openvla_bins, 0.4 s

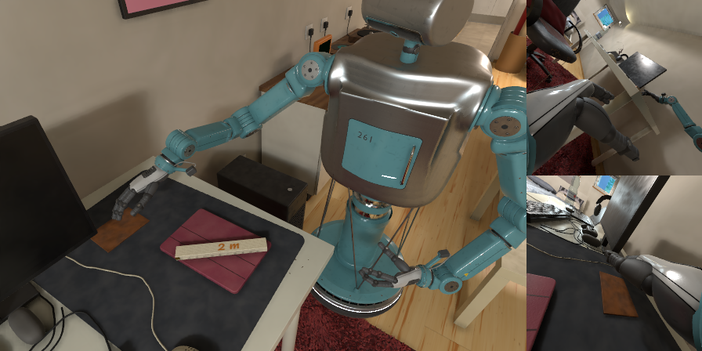R -339 106 871, -14 93 34, -83 8 -55, 17, tips 68 88 86, 30 116 117, 6 123 125. L 330 247 911, -76 -53 38, 64 -51 58, 96, tips 15 12 123, 21 -106 124, 4 -106 125. Camera 1432, 0 -77 -64

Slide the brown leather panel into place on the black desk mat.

125 133 130 128 128 128 45 128 128 128 128 128 128 128 128 128 128 128 128 128 128 128 255 128 128 128 128 128 128 128 128 128
